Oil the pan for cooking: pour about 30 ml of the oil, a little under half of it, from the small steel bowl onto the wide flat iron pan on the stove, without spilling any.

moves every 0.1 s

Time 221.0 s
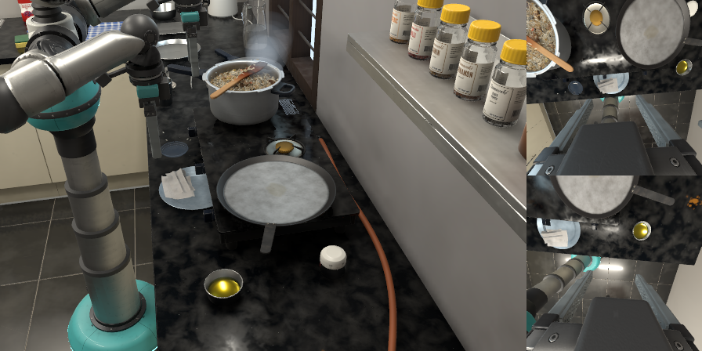C535 R439639477499600500520500402080e390592432 L452625549500600499521499402080e428581610

R500500500500500500460
R503505499500499500460
R507513497499498500460
R513525493498496499460
R519537490497493498500
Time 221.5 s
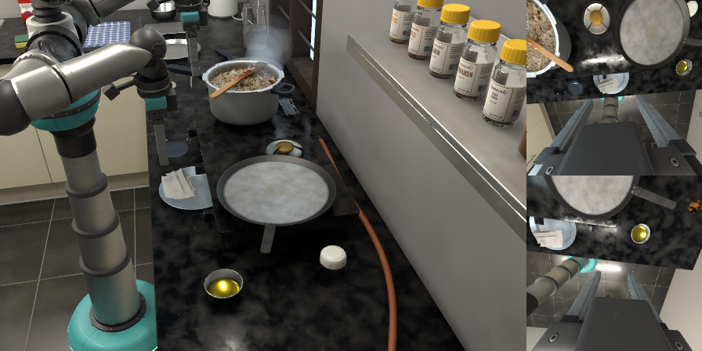C535 R443647475500600498525498403045e391593432 L452625549500600499521499402080e428581610

R523544489496492498500
R524546488496492498500
R524547488496492498500
R523547488496492498500
R522546489496493498500
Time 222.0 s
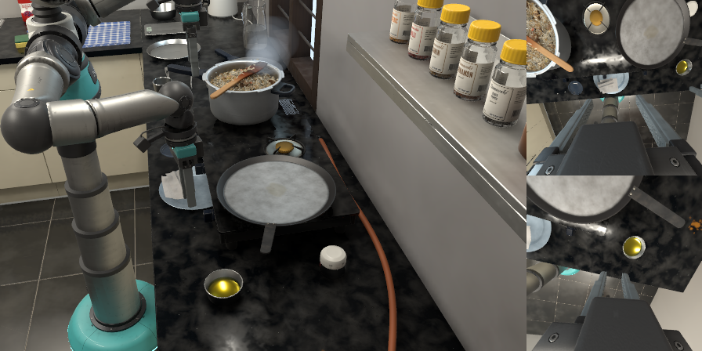C535 R455672468503600491539491409028e399602433 L452625549500600499521499402080e428581610

R521545490496494498500
R519544490497494498500
R516542491498494498500
R513540492498496499500
R511537493498497499500
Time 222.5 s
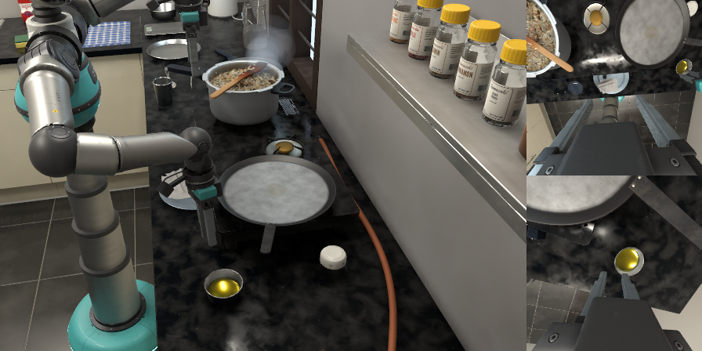C535 R464696463506599487548486413028e406615435 L452625549500600499521499402080e428581610

R508533494
R505528495499499499500
R503520497
R502512498
R501506499
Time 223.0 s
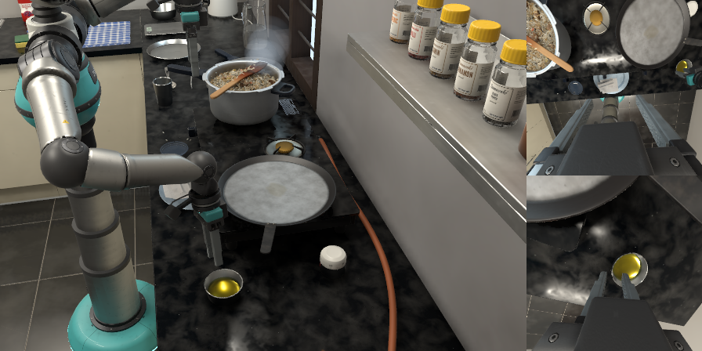C535 R466707461508599486549484414028e408623437 L452625549500600499521499402080e428581610

hold
hold
R500500500
R500505500
R500510499
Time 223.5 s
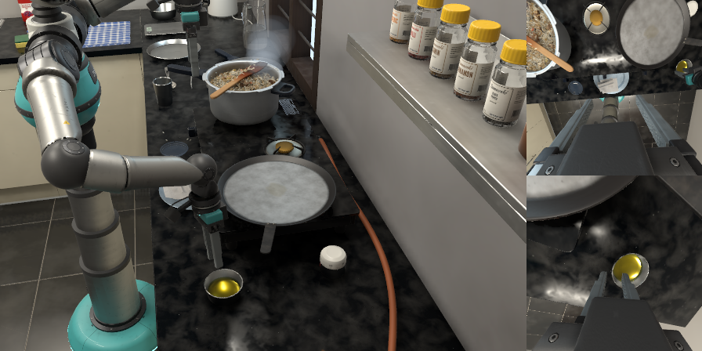C535 R466709461508599486549484414028e408624438 L452625549500600499521499402080e428581610

R500515498
R500518498
R500519499
R500518498
R500514498
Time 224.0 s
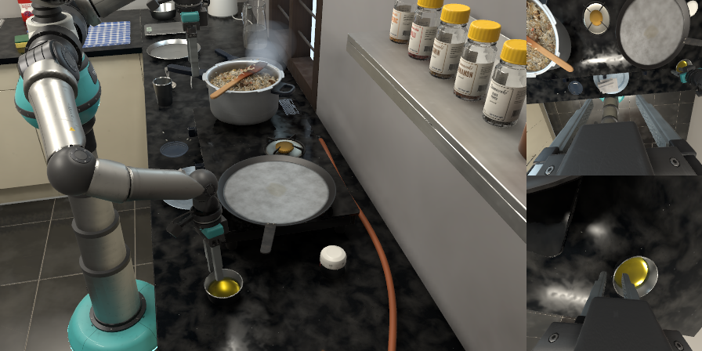C535 R466718460508599486549484414028e409629439 L452625549500600499521499402080e428581610

R500508499
R500504500
hold
hold
hold
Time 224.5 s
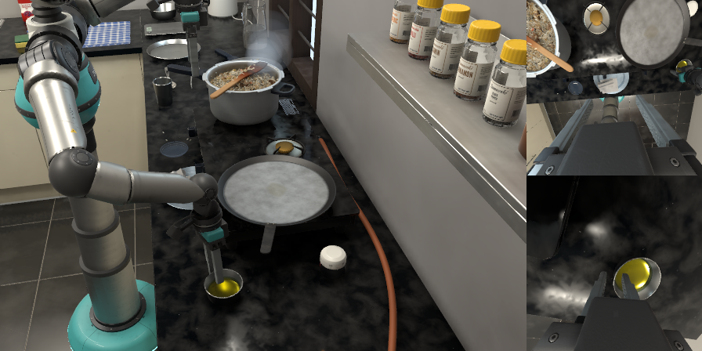C535 R466720460508599486549484414028e409630440 L452625549500600499521499402080e428581610

R500499500500500500472
hold
hold
hold
hold
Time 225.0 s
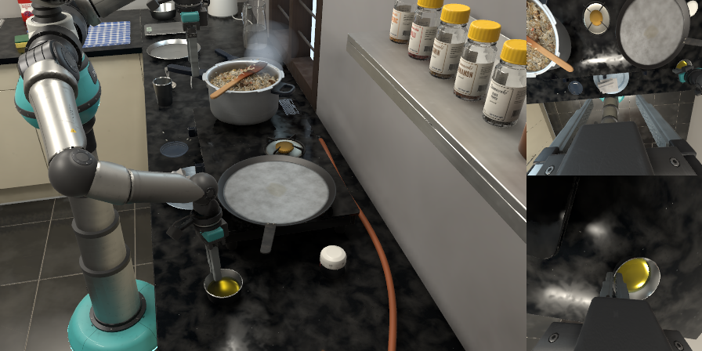C535 R466720460508599486549484414004e409630440 L452625549500600499521499402080e428581610

hold
R500498500
R500493500
R501485501
R500476503
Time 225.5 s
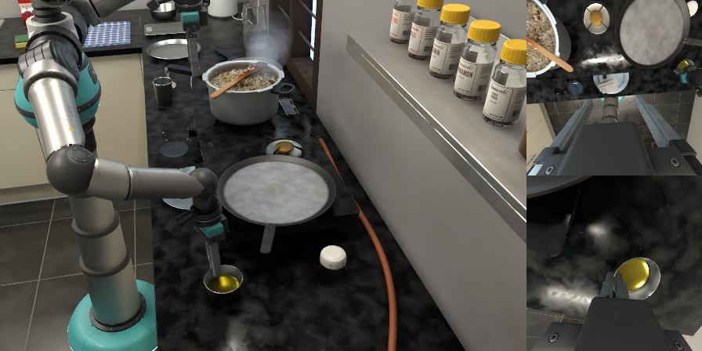C535 R466717460508599487549484414004e409628439 L452625549500600499521499402080e428581610

R500469506
R499465509
R499463511
R500461513
R502461516
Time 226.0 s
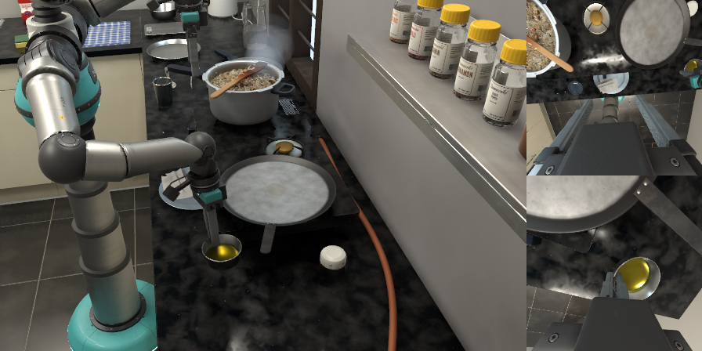C535 R466695466508599486549484414004e408620437 L452625549500600499521499402080e428581610

R504461519
R508463524
R513466529500500499500
R518473535501500499500
R523479539e534516525
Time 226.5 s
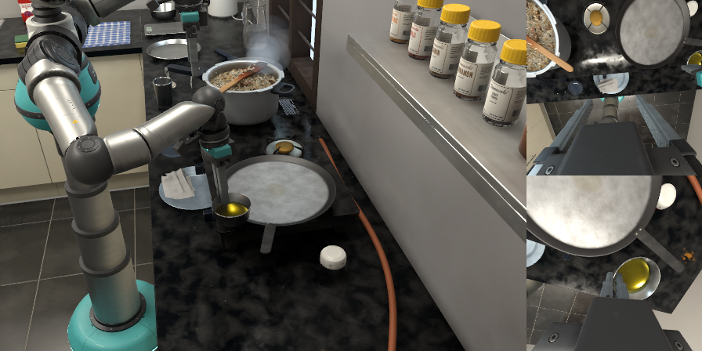C535 R473678482509599487549485414004e417625442 L452625548500600499521499402080e428581610

R526487541500500499500e537507528
R528492541500499498500e536499529
R529497541501499498500e534495530
R530499541501500497500e531496532
R530501541501500496500e527500534
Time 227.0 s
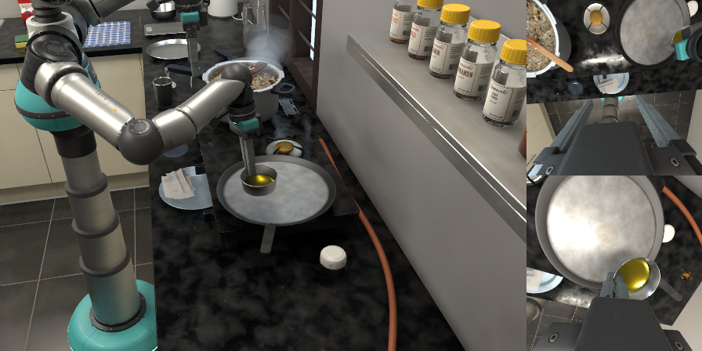C535 R489675504512599488549484414004e437625459 L452625549500600499521499402080e428581610

R530503542502500496500
R528506539503500495500
R526508535504500493500
R520509528504500493500
R513507518503500495500
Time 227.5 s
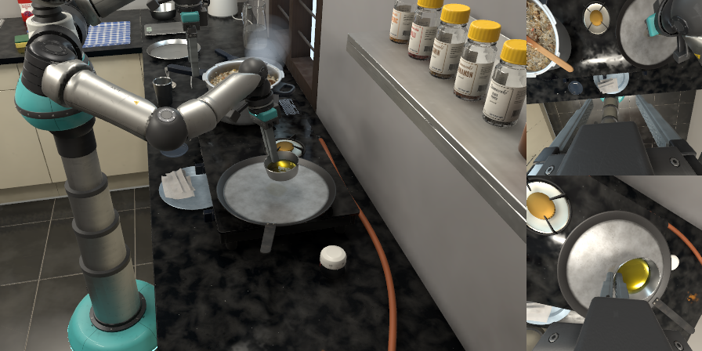C535 R502679523521598494547485413004e446628476 L452625549500600499521499402080e428581610

R507504509
R503502503
R500500501500500499500
hold
hold
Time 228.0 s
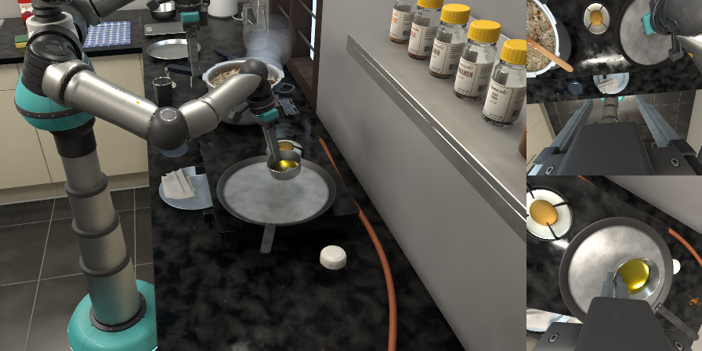C535 R503680524523597495547485413004e446628477 L452625549500600499521499402080e428581610

R500500499
hold
hold
hold
hold
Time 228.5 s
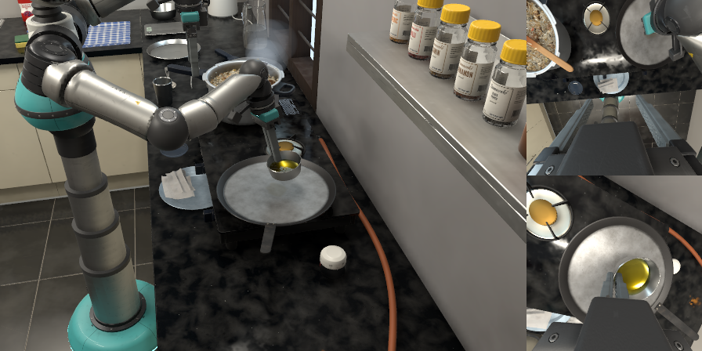C535 R503680524523597495547485413004e446628477 L452625549500600499521499402080e428581610

hold
hold
hold
hold
hold
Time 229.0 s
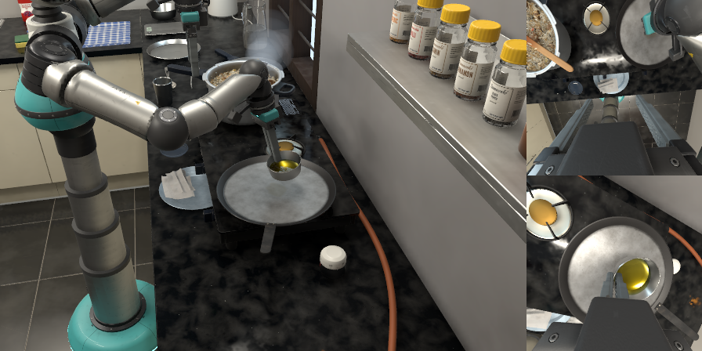C535 R503680524523597495547485413004e446628477 L452625549500600499521499402080e428581610

hold
R503499502503500495500
R506499504505500491500
R508499505506500489500
R509500506507500488500
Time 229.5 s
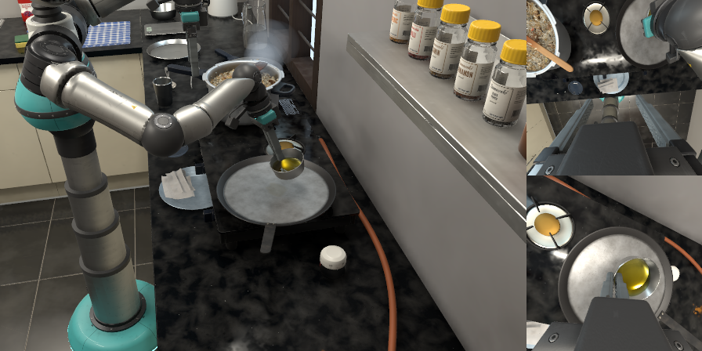C535 R506680526535594502545485412004e444630473 L452625548500600499521499402080e428581610

R510501507506499488500
R510500507506499489500
R509500505506500490500
R507500504505500491500
R505500503504500492500
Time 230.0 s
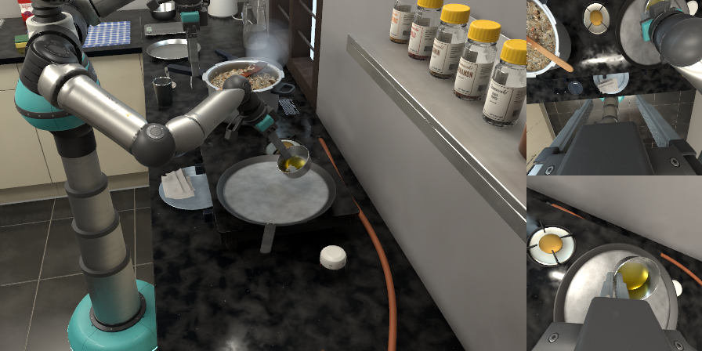C535 R510680529552584512543486411004e440633468 L452625549500600499521499402080e428581610

R504500503504500492500
R502499502504500492500
R500498500504500493500
R500497499504500494500
R500497499503500495500
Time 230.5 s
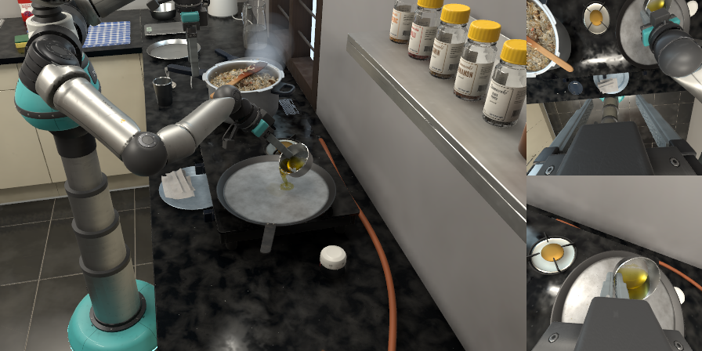C535 R511680529563576518541488410004e436635464 L452625549500600499521499402080e428581610

R499498500502500496500
R499499500502500497500
hold
hold
hold
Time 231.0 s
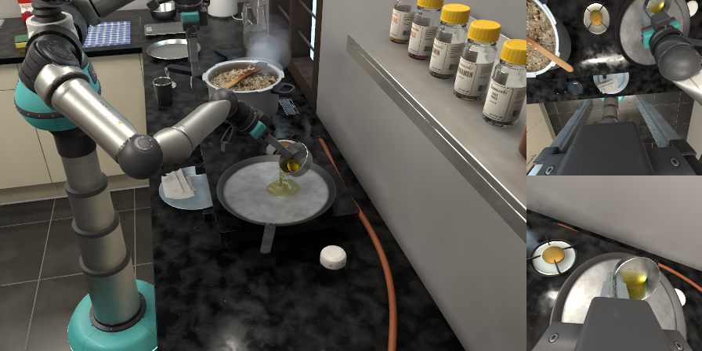C535 R511679529565573520540489409004e434636462 L452625549500600499521499402080e428581610

hold
R500501500498500503500
R501502501495500507500
R500503500493500510500
R497503498493500512500
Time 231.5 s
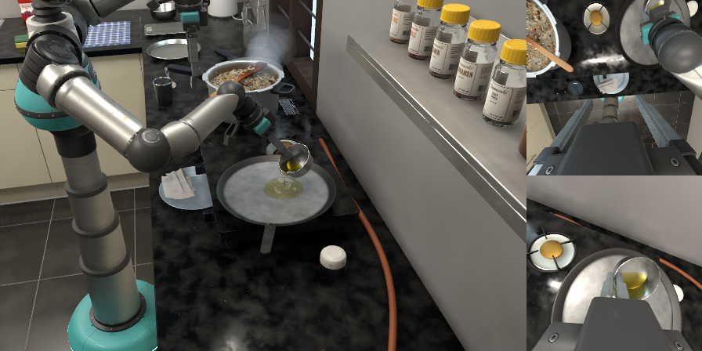C535 R511680529556581514542487410004e438634466 L452625549500600499521499402080e428581610

R494502496493501513500
R493501495493501513500
R492501495493500513500
R491501494492500513500
R490501494492500512500
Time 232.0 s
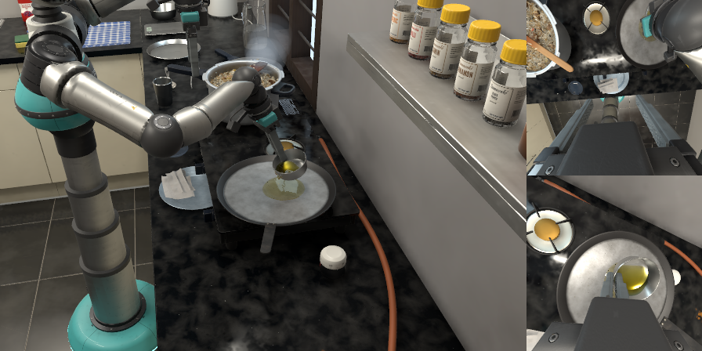C535 R507681526535594502545485412004e444630473 L452625549500600499521499402080e428581610

R490501494493500512500
R491502493493500513500
R492501494493500513500
R493501496493500511500
R494501497494500509500
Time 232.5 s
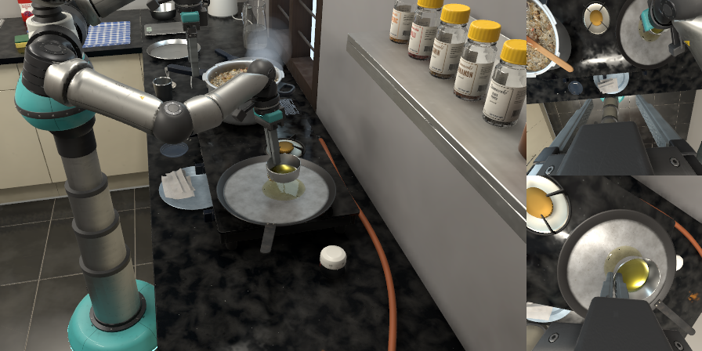C535 R502682523513599489549484414004e448627481 L452625549500600499521499402080e428581610

R496501497496500506500
R498501498498500503500
R499501499499500501500
hold
hold
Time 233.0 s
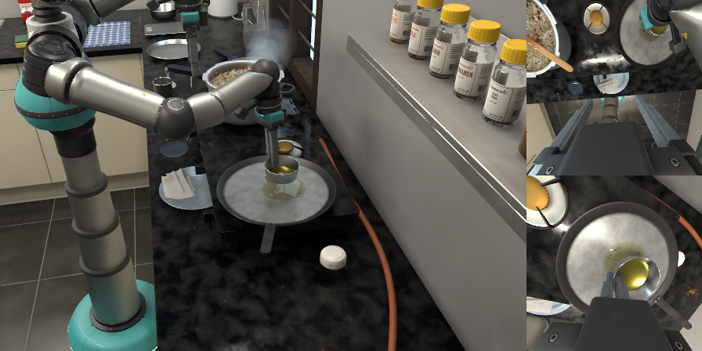C535 R501683523508599487549484414004e449626484 L452625549500600499521499402080e428581610

hold
hold
hold
hold
hold
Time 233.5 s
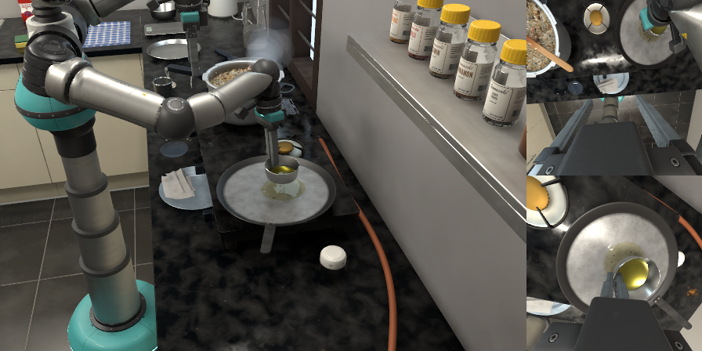C535 R501683523508599487549484414004e449626484 L452625549500600499521499402080e428581610

hold
hold
hold
hold
R497497496
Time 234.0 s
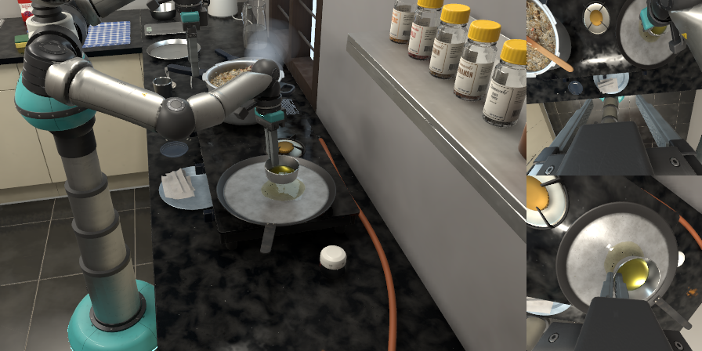C535 R501682523508599487549484414004e449626484 L452625549500600499521499402080e428581610

R494493491
R487489481501500498500
R481487472e486489460
R476488465501500499500e481486455
R473490461501500500500
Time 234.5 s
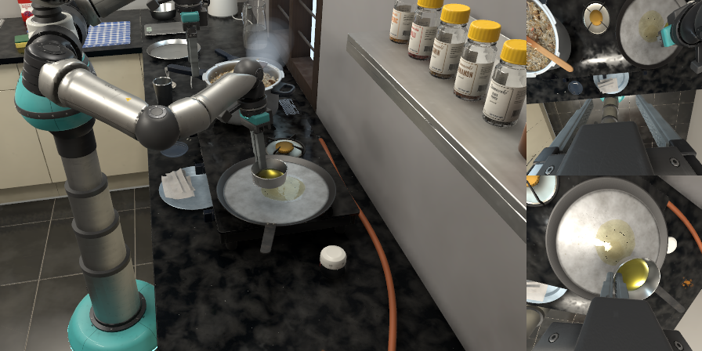C535 R492677509511599488549484414004e443623468 L452625549500600499521499402080e428581610

R471494459
R470498458
R470501458499500501500
R470504458499500502500
R473509458499500502500
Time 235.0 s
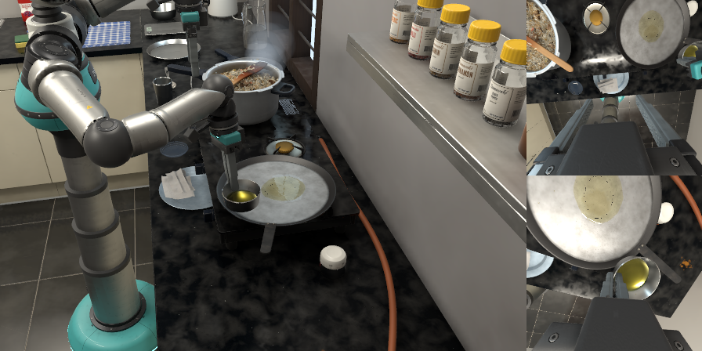C535 R475677486510599487549484414004e426618446 L452625549500600499521499402080e428581610

R476516459
R480524463499500502500
R484530467
R490535472
R494538477
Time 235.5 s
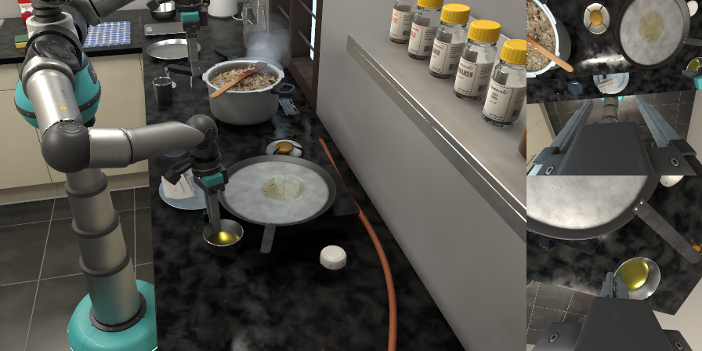C535 R467692468508599487550485414004e411614437 L452625549500600499521499402080e428581610

R497539482
R500539486
R501538489
R501536490
R500532492
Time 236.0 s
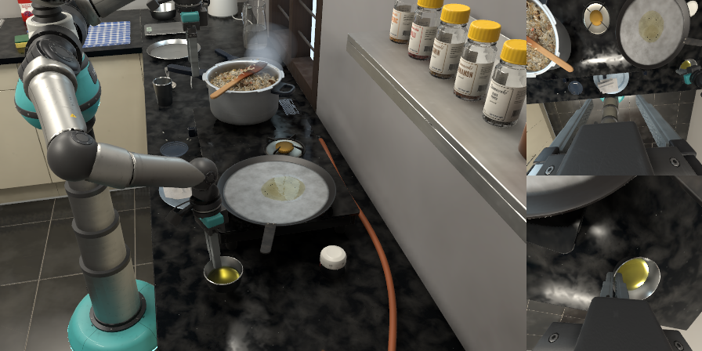C535 R466713460508599487549485414004e412620438 L452625549500600499521499402080e428581610

R500527495
R501519498
R500511500
R500504500
hold
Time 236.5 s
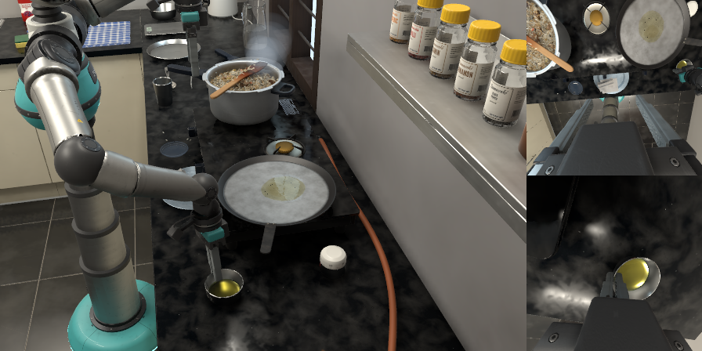C535 R466720459508599486549484414004e413624440 L452625549500600499521499402080e428581610

hold
hold
R500500500500500500530
hold
hold
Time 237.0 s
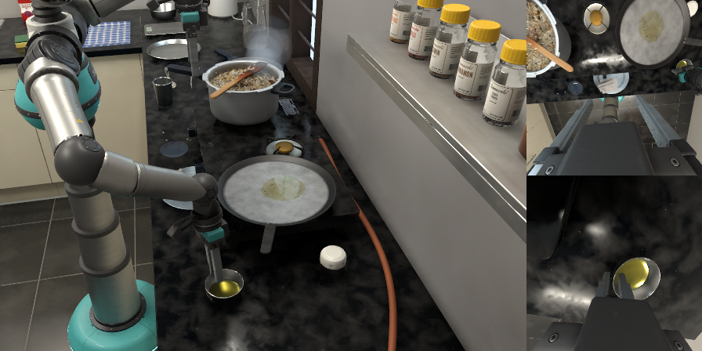C535 R466720459508599486549484414020e413624440 L452625549500600499521499402080e428581610

hold
hold
hold
R500496501
R499489502
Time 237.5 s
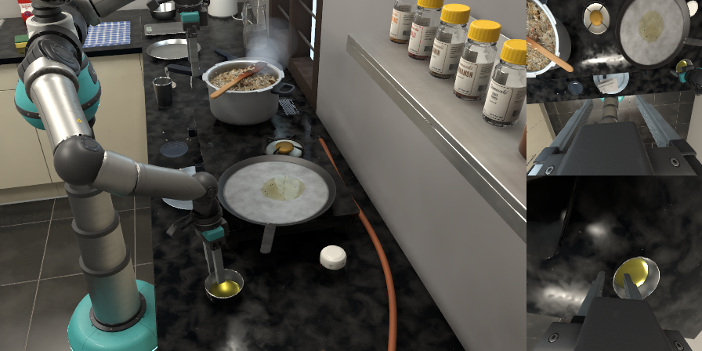C535 R466719460508599486549484414034e413623440 L452625549500600499521499402080e428581610

R499479502
R498469502
R498464503
R499463502
R499466500
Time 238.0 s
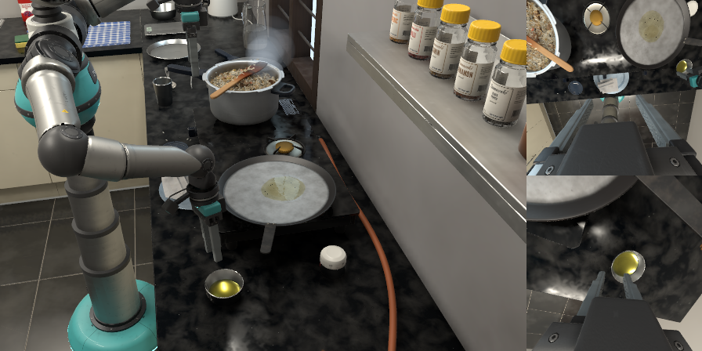C535 R466703461508599486549484415034e409616436 L452625549500600499521499402080e428581610

R500469499
R500475500
R500484500
R500491500
hold
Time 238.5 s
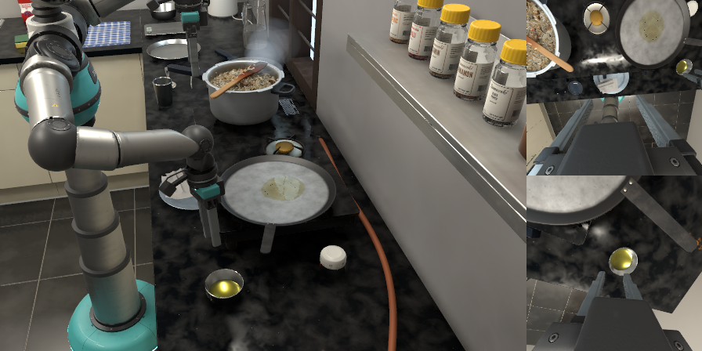C535 R466691461508599486550484415034e407612435 L452625549500600499521499402080e428581610

hold
hold
hold
hold
hold
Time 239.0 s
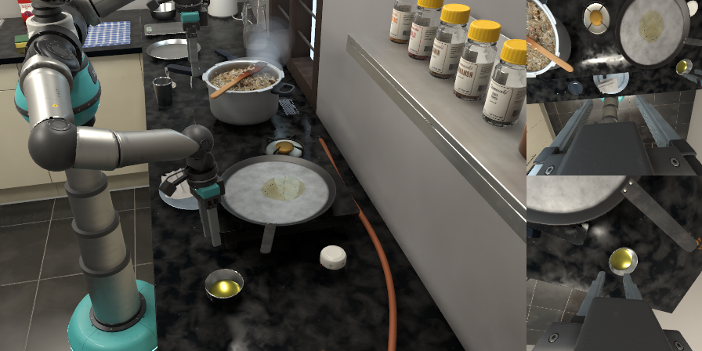C535 R466691461508599486549484415034e407612435 L452625549500600499521499402080e428581610

hold
hold
hold
hold
hold
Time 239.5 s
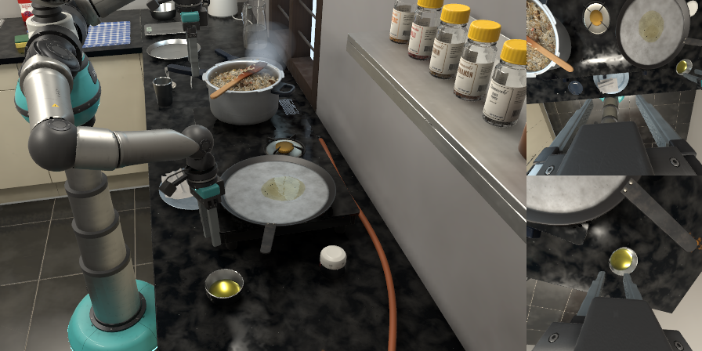C535 R466691461508599486549484415034e407612435 L452625549500600499521499402080e428581610

hold
hold
hold
hold
hold
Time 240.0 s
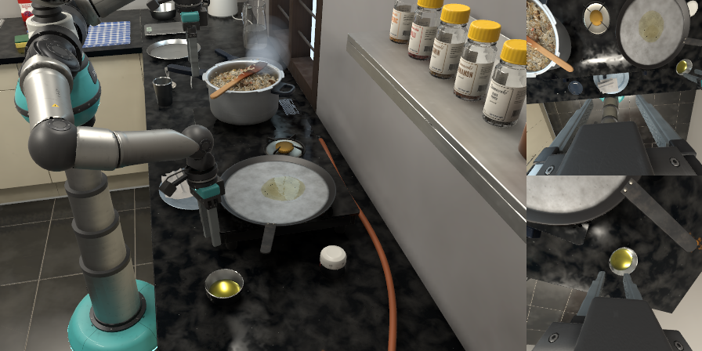C535 R466691461508599486549484415034e407612435 L452625549500600499521499402080e428581610

done
